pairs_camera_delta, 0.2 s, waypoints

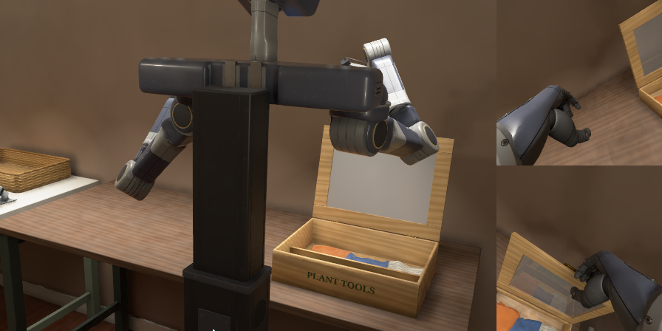R 406 -153 1630, -1 96 27, 47 -23 85, 18, tips 15 31 123, 21 63 124, 4 65 125, -13 66 122, -28 68 109. L -83 -69 1693, 21 92 32, -46 38 -80, 27, tips 15 -18 124, 15 -77 125, 7 -44 75, -10 -40 66, -21 -39 60. Base. Camera 1538, 2 -97 -25

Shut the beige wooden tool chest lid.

R: position x=+19 y=-4 z=+20 rotation rx=-2.5 ry=-0.3 rz=+1.1 grip=+5 thumb thumb_x=+0 thumb_y=-4 thumb_z=+1 index index_x=+0 index_y=+3 index_z=+1 middle middle_x=+0 middle_y=+1 middle_z=+1 ring ring_x=+0 ring_y=+0 ring_z=+0 little little_x=+0 little_y=+0 little_z=+0 | L: position x=+0 y=+0 z=+0 rotation rx=-0.1 ry=+0.0 rz=+0.0 grip=+1 thumb thumb_x=+0 thumb_y=+0 thumb_z=+0 index index_x=+0 index_y=+0 index_z=+0 middle middle_x=+0 middle_y=+0 middle_z=+0 ring ring_x=+0 ring_y=+0 ring_z=+0 little little_x=+0 little_y=+0 little_z=+0 | base forward=+0 left=+0 turn_left=+0.0
